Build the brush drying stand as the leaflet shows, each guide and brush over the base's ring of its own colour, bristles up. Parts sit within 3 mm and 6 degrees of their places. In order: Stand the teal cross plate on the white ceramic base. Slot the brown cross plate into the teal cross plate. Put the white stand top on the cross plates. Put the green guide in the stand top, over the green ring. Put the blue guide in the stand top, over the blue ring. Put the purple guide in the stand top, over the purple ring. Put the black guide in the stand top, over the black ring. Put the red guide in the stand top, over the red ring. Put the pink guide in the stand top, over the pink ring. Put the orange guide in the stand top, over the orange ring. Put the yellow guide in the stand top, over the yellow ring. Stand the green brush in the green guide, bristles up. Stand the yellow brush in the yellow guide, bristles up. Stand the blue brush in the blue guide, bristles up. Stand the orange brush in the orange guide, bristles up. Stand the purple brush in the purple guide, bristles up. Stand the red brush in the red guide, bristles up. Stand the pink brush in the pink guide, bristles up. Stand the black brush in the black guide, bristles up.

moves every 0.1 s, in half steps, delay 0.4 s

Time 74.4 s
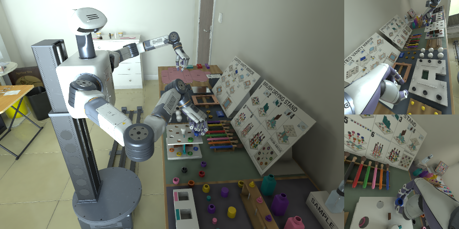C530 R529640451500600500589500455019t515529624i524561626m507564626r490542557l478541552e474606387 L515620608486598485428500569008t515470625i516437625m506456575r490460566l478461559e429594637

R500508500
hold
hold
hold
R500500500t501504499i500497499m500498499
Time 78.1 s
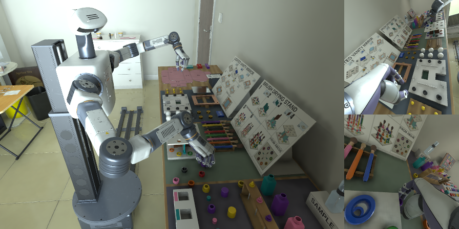C530 R535664425500600500590500456020t515528625i524563626m507563626r490540566l479539560e457610373 L515620608486598485428500569008t515470625i516437625m506456575r490460566l478461559e429594637

R500486500i500497499r500500497
R500462500t500506499r500500497l501501497
R500430500
R498406502
R497394510t500505499r500501498l500501499
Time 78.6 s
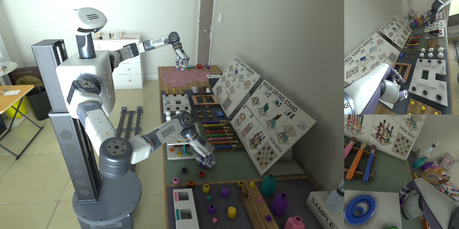C530 R535664425500600500590500456019t515529624i524564625m506563625r490540563l479539557e457610374 L515620608486598485428500569008t515470625i516437625m506456575r490460566l478461559e429594637

R495394525
R491412552
R485440581t500506499
R482472602r499501500
R481500610r499501499l500500499
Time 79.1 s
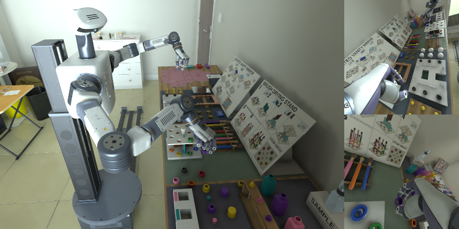C530 R535643427500600501590500456019t515529624i524563625m506563625r490541560l479540554e458604373 L515620608486598485428500569008t515470625i516437625m506456575r490460566l478461559e429594637

R481518604t500507498e562492564
R483526591e550478551
R488526568m500496499e539478545
R491528548500500500500t501507498i499496499
R496524527r500501499l500500499
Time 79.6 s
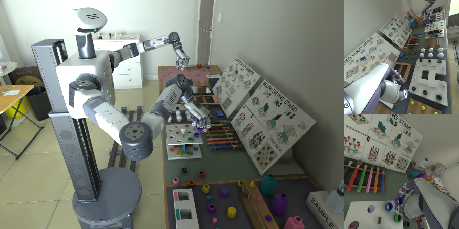C530 R531634450500600500590500456019t515529625i524563625m506563625r490542559l479541554e473603384 L515620608486598485428500569008t515470625i516437625m506456575r490460566l478461559e429594637

hold
hold
hold
hold
R498504500
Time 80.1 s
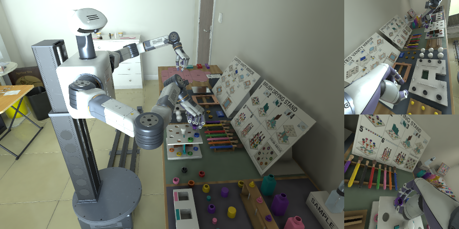C530 R528640464500600500590500456019t515529624i524563625m506563626r490542558l478541553e482601395 L515620608486598485428500569008t515470625i516437625m506456575r490460566l478461559e429594637

R498510500
R500514498
R500512498
R500508500
Rt500506499i499497500
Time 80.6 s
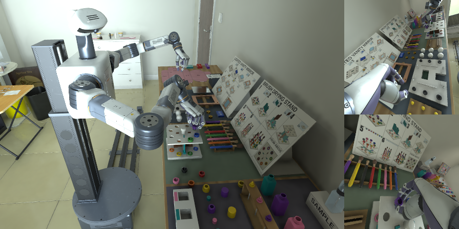C530 R528640464500600500590500456019t515529624i524563625m506563626r490543558l478541552e482601395 L515620608486598485428500569008t515470625i516437625m506456575r490460566l478461559e429594637

Rt500505499m500497499r500499500l501500501
Rr500499501
hold
Rt500503499i500499499m500499499
R500502500t500501500i500500499m500499500r500501499l500500499
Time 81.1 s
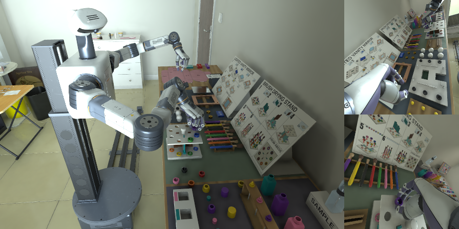C530 R528643463500600500590500456019t515529624i524563626m506563626r490543558l478541552e481602395 L515620608486598485428500569008t515470625i516437625m506456575r490460566l478461559e429594637

Rt500498500i500502500m500502500
Rt500496500i500504500m500504500
Rt500493500i500509501m500509500r500499502l500500502
R500498500t500495500i500507500m500507500r500500502l501498503
R500484498t500498500i500504500r500497504l501499505
R497462496r500498504
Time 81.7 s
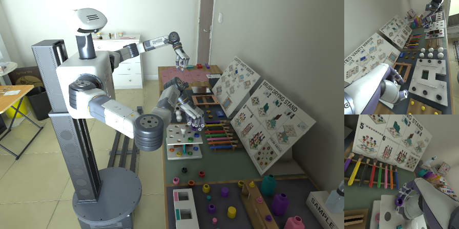C530 R528643463500600500590500456021t515528624i523564625m506563626r490542558l478541552e481602395 L515620608486598485428500569008t515470625i516437625m506456575r490460566l478461559e429594637

R493450477r500498504l500500503e488456475
R482450446m500499500r500500502e467452450
R474462417i500499500r500500502l500500502e443466429
R470486405r500500502
R469504399
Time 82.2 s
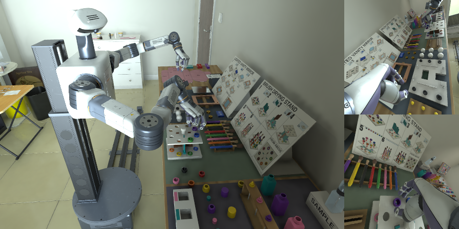C530 R528639463500600500590500456034t514522624i523571626m506571626r490540562l479539557e481600394 L515620608486598485428500569008t515470625i516437625m506456575r490460566l478461559e429594637

R469514399
R470524403
R471538407
R474550421
R481558438
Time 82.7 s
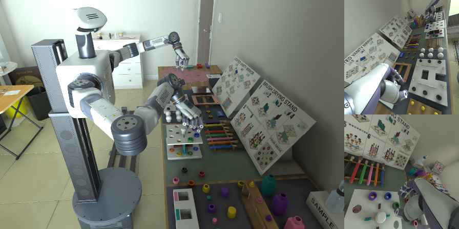C530 R521632443500600500590500456033t514523624i523571626m506571626r490540565l479539559e466593377 L515620608486598485428500569008t515470625i516437625m506456575r490460566l478461559e428593637

R486566460
R492570473
R496564484
R497552492
R497536496
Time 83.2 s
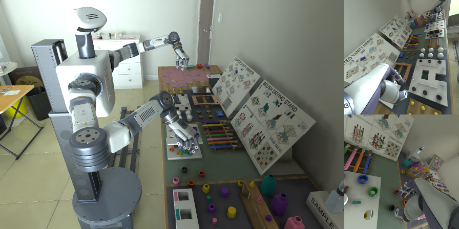C530 R515643421500600500590500456033t514523624i523570626m506570626r490540566l479539559e443594364 L515619608486598485428500569008t515470625i516437625m506456575r490460566l478461559e428593637

hold
hold
hold
hold
R502514500
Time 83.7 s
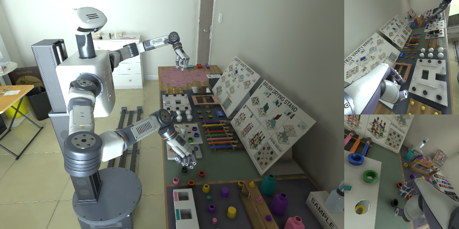C530 R513657417500600500590500456033t514523624i523570626m506570626r490540566l479539559e439597363 L515620608486598485428500569008t515470625i516437625m506456575r490460566l478461559e428593637

R502528500t501505500i500494500m500494500
R502532500
R500526500t500505500i500494500m500494500
R500514500t500504500i500494500m500494500
R500506500t500504500i500494500m500494500
Rt500499500i500494500m500499500
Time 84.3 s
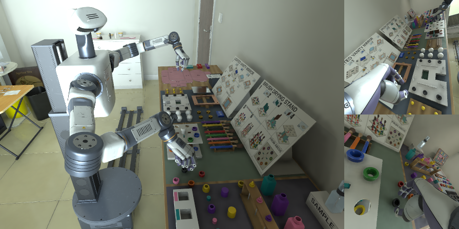C530 R513661417500600500590500456031t515523624i523570626m506570626r490540566l479539559e440598363 L515620608486598485428500569008t515470625i516437625m506456575r490460566l478461559e428593637

Rt500504499i500498499m500498498
Rt501509498i499498499m500496498r500501498l500500498
Rt501509498m500497499r500500497
Rt501507498i500499499l501500497
R500488500t501506499i500498499r500500497
